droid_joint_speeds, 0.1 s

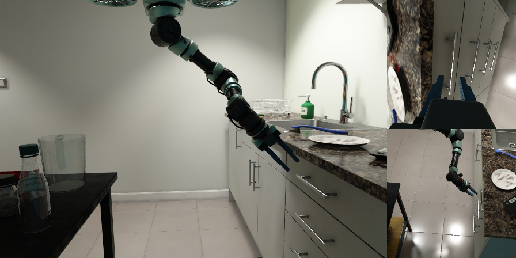R joints -109 57 119 104 -6 -83 -15, 300 380 113, 4 69 -72, -5 -72 -69, 30. Torso joints 712. Camera 1090 -11 340, -99 10 -13, 11 99 -2

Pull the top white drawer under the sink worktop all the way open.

[0.00, 0.00, 0.00, 0.00, 0.00, 0.00, 0.00, 0.63, 0.000]
